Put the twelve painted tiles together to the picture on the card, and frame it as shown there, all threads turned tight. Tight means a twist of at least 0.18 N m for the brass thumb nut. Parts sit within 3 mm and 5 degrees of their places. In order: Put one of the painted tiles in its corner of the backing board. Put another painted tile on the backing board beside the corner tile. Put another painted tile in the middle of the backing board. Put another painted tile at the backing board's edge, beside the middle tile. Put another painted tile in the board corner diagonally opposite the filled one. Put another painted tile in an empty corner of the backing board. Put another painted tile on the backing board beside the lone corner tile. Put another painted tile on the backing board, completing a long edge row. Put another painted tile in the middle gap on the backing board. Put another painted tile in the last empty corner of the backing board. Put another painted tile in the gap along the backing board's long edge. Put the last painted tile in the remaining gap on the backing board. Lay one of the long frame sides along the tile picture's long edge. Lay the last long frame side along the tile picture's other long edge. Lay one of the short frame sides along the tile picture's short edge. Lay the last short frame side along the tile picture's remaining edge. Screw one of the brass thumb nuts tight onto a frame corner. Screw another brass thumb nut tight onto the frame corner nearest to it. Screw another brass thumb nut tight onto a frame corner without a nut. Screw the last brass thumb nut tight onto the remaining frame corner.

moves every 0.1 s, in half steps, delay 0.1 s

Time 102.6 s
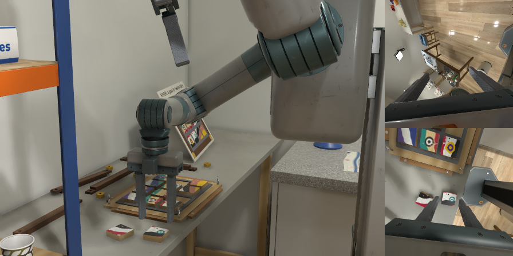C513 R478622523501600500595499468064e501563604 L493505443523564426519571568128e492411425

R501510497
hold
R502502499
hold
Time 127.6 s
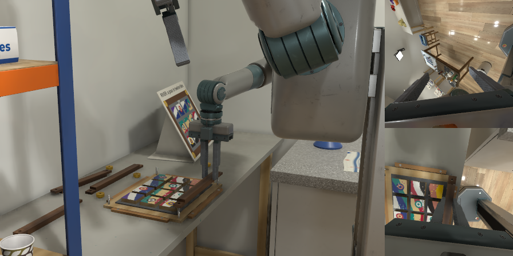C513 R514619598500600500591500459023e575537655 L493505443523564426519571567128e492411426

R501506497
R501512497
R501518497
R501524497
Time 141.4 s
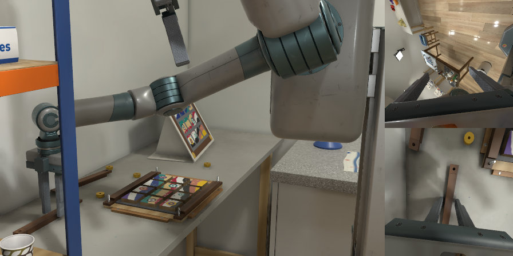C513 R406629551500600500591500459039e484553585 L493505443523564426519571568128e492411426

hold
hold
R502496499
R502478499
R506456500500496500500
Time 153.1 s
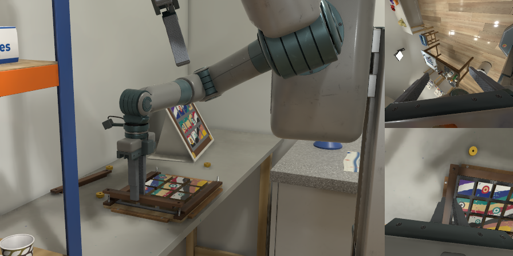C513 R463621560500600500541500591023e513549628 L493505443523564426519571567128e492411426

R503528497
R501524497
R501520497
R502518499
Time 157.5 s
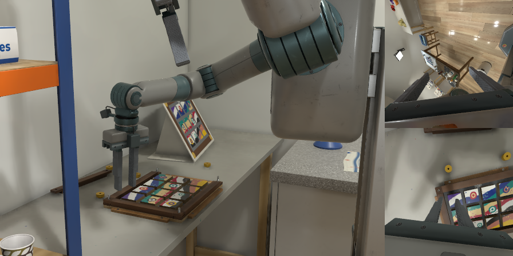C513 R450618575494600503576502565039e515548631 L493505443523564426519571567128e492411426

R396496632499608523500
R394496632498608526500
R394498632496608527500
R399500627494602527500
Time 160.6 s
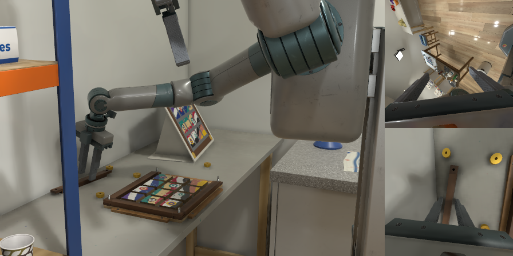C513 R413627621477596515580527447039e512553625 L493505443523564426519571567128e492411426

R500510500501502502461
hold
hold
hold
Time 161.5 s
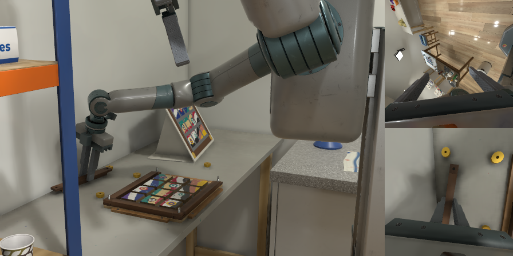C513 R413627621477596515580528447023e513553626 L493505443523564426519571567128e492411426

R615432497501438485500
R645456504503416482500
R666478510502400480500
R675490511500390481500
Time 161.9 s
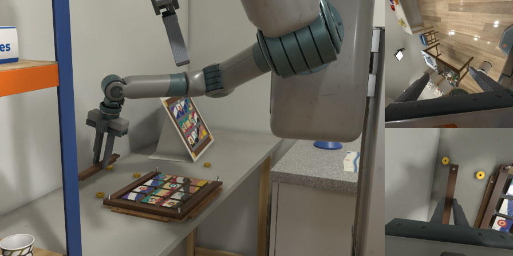C513 R428616620479597511593524472023e524547637 L493505443523564426519571567128e492411426

R677496512499388484500
R677498512496386487500
R677498513494386489500
R675498511494386494500
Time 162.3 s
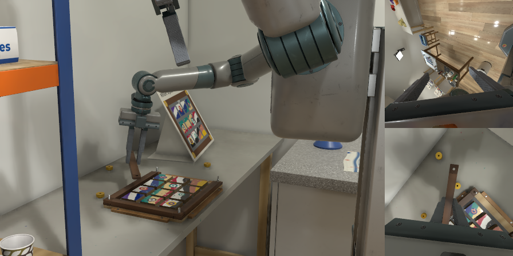C513 R455615623484599500594515530023e546540650 L493505443523564426519571567128e492411426

R668498511492392496500
R653500510491400499500
R623504507492420501500
R588508504492442501500
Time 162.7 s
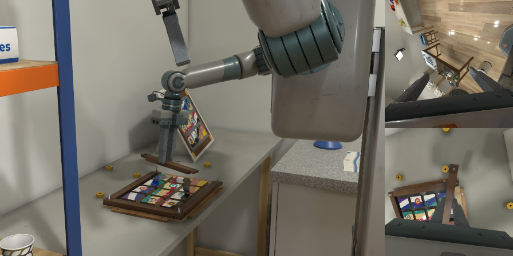C513 R481615625490599489562515577023e567530657 L493505443523564426519571567128e492411426

R551510502
R525512500498484501500
hold
R506506498
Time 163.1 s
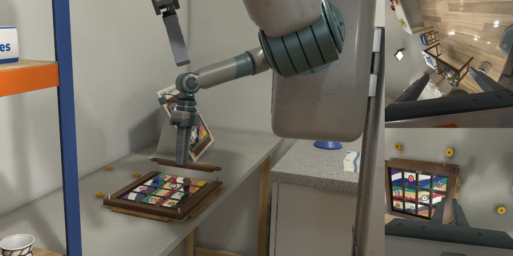C513 R491617626493598484542518589023e575526658 L493505443523564426519571567128e492411425

hold
hold
hold
hold
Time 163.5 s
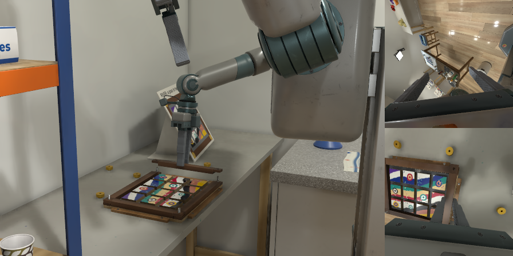C513 R492618626493598484540518590023e576526658 L493505443523564426519571567128e492411426

hold
R501500497
R504506499
R504512499
R504518499
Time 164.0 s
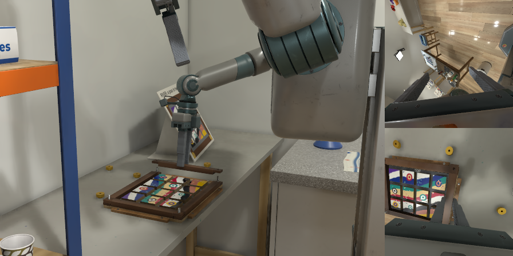C513 R492619626493598484540518590023e576527658 L493505443523564426519571567128e492411426

R503524497
R503528497
R504526499
R503522501
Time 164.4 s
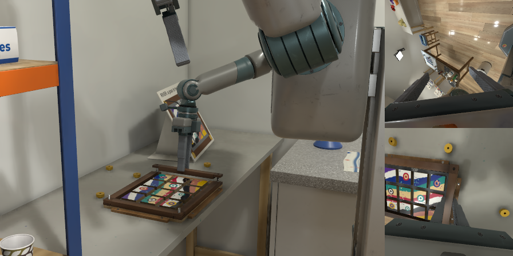C513 R493623626493598484540518590023e575528657 L493505443523564426519571567128e492411426

R502518499
R502516499
hold
hold
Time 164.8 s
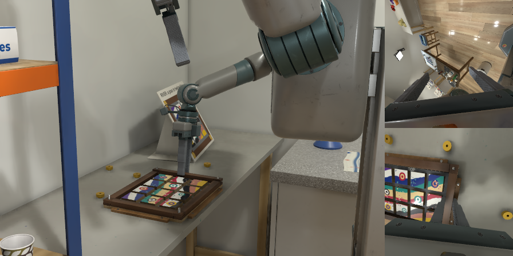C513 R493627626493598484540518590023e575530657 L493505443523564426519571567128e492411426

hold
hold
R502498499500500500510
R502498499500500500504
R502494499
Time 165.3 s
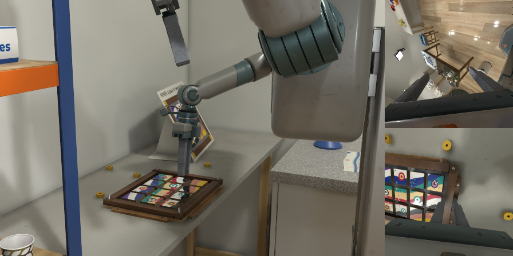C513 R493627626492598484540518590023e575530657 L493505443523564426519571567128e492411426

R501472496
R503450503
R520444533505504496500
R541454571509508495500
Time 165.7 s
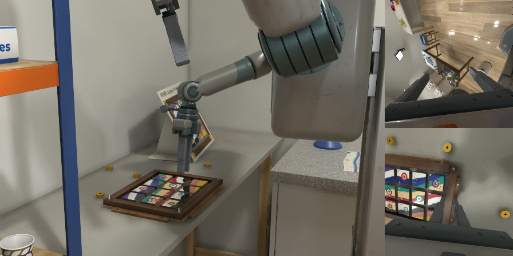C513 R493623627492598484540518590027e575528657 L493505443523564426519571567128e492411426

R558470603512510492500
R568484623514512491513
R574492631514514491500
R573496631515514493500
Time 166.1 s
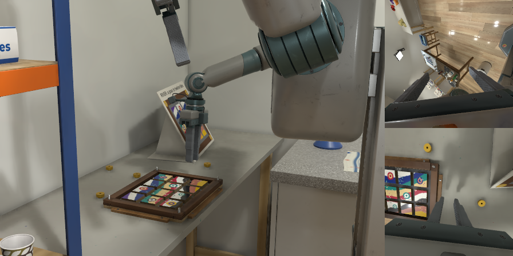C513 R501619643496599490546511588041e582522658 L493505443523564426519571567128e492411426

R568504623515514493500
R561512608515512493500
R545520578
R529526549508506497500
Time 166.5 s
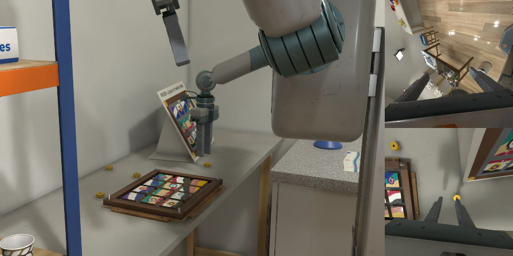C513 R512620662499600497552503585040e589516658 L493505443523564426519571567128e492411425

R516524524
R508520510
R503512501
R501506497
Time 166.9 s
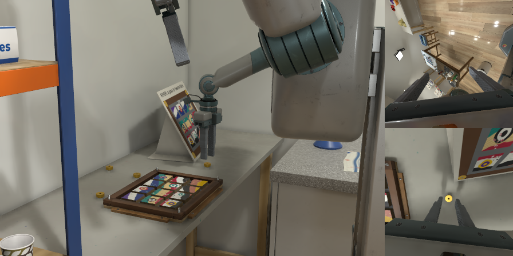C513 R514624667500600499554501584040e589516658 L493505443523564426519571567128e492411425

hold
hold
hold
R501514497
R501528496
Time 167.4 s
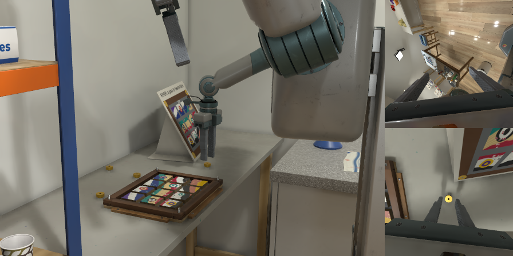C513 R514625667500600500554500584040e589517658 L493505443523564426519571567128e492411425

R501536496
R501532497
R501522497
R501510497502500499460
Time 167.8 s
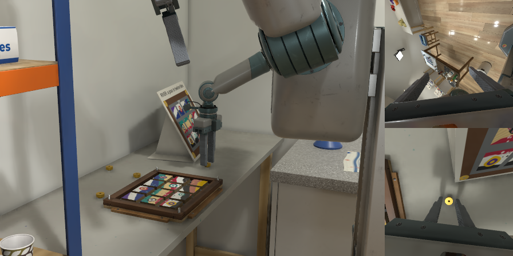C513 R514630667500600500554500584040e588519658 L493505443523564426519571567128e492411425

hold
hold
hold
R501496497
R501478497
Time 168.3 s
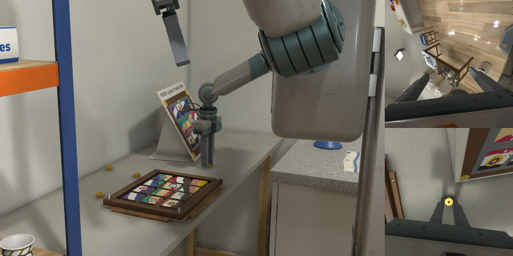C513 R514631667500600500554500584025e587520658 L493505443523564426519571567128e492411425

R504454492500496500500
R509428465500484500500
R516416427498466501500
R523430387500446500500
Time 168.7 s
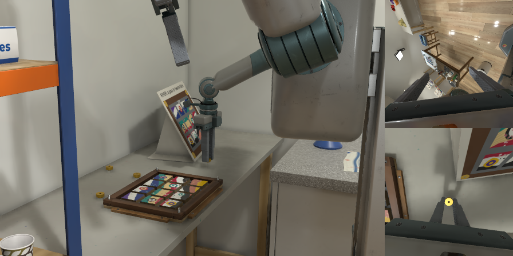C513 R515624664500600500550499587025e589517658 L493505443523563426519571567128e492411425

R530454355498430501500
R536478336497420499500
R538490329497416499500
R535494332497418499500
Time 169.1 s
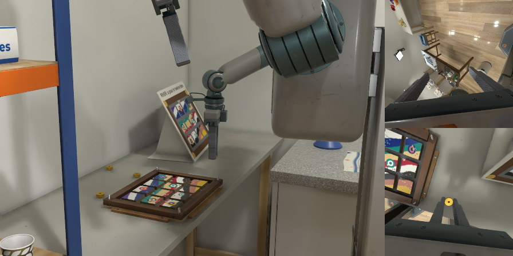C513 R518617646500600501521499598025e594512658 L493505443523564426519571567128e492411425

R532496344498424501500
R528496375498438501500
R521498406498456501500
R514502442499474498500
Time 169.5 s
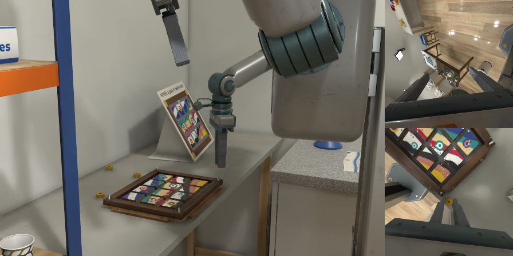C513 R524617620500600500475500597025e592515658 L493505443523564426519571567128e492411426

R507506470
R503508489500494500500
hold
hold
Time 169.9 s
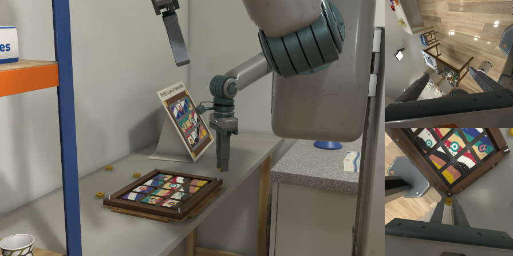C513 R525618615500600500467500595025e590518658 L493505443523564426519571567128e492411426

hold
hold
R492502494e484504501
R482504491
R478508491
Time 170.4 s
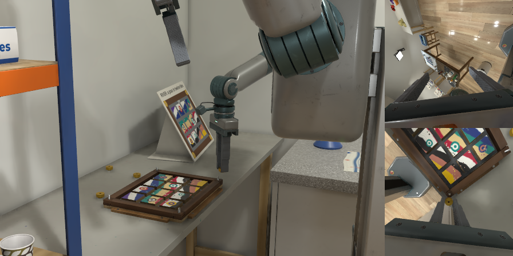C513 R525618615500600500467500594025e590518658 L493505443523564426519571567128e492411426

R482510491
R489510493
R498510494
R501512497
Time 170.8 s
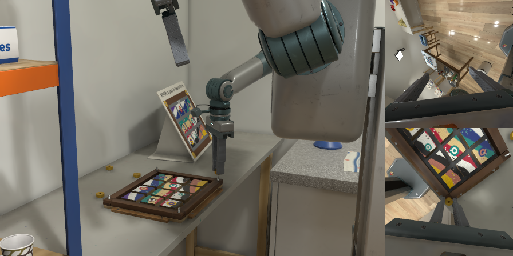C513 R521620614500600500467500594025e586521658 L493505443523564426519571567128e492411426

R501514497
R501516497
R501516497
R501512497
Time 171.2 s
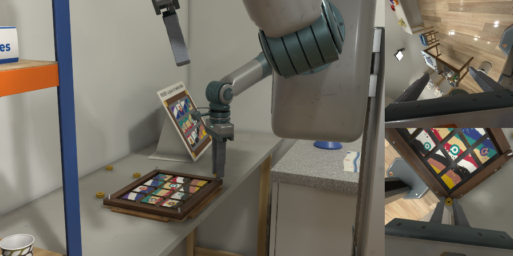C513 R521623613500600500467500594025e585522658 L493505443523564426519571567128e492411426

hold
hold
hold
hold
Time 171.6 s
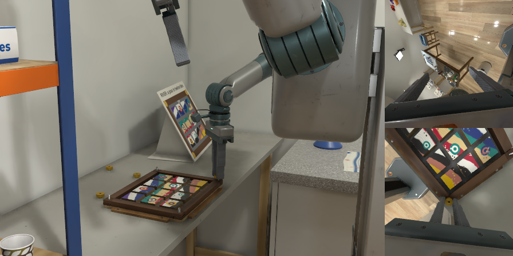C513 R521624613500600500467500594025e585523658 L493505443523564426519571567128e492411426

R501502497500534500500
R501502497500570500500
R501502497500608500500
R501502497500632500500
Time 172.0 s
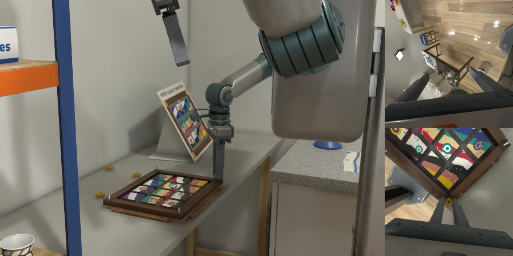C513 R521624613500600500488500599025e585523658 L493505443523564426519571567128e492411426

R501502497500646500500
R501502497500652500500
R501502497500654500500
R501502497500656500500
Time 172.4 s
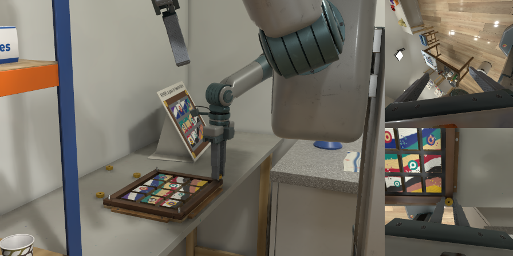C513 R521624613500600500552500585025e586523658 L493505443523564426519571567128e492411426

R501502497500656500500
R501502497500656500500
R501502497500656500500
R501502497500656500500
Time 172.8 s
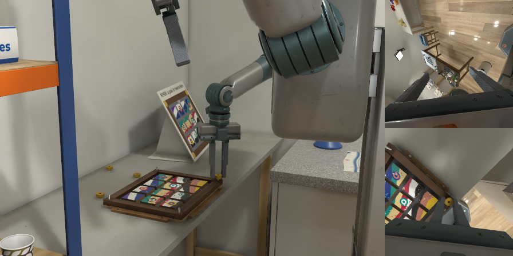C513 R521624613500600500600500507025e586524658 L493505443523564426519571567128e492411426

R501502497500656500500
R501502497500654500500
R501502497500654500500
R501502497500656500500
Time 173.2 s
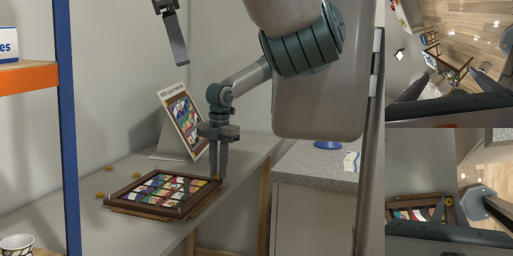C513 R521624613500600500572500430025e587525657 L493505443523564426519571567128e492411426

R501502497500656500500e496504499
R501502497500656500500
R501502497500656500500
R501502497500656500500
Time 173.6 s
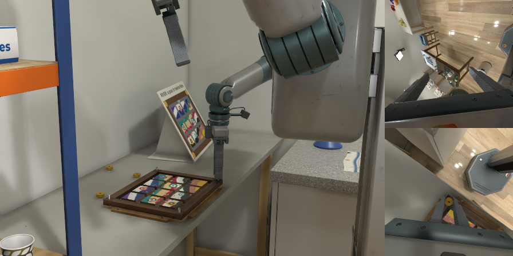C513 R521624613500600500495500400025e587526657 L493505443523564426519571567128e492411426

R501502497500656500500
R501502497498656501500
R501500497500650500500
R501500497500624500500
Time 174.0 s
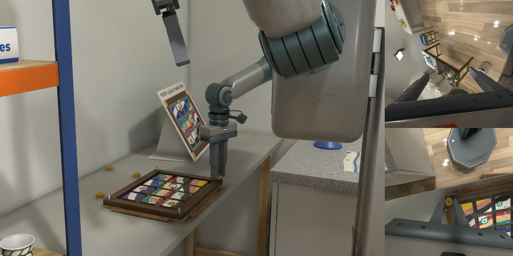C513 R521624613500600500422500437025e587526657 L493505443523564426519571567128e492411426

R501500497500594500500
R501500497500570500500
R501500497500558500500
R501500497500554500500
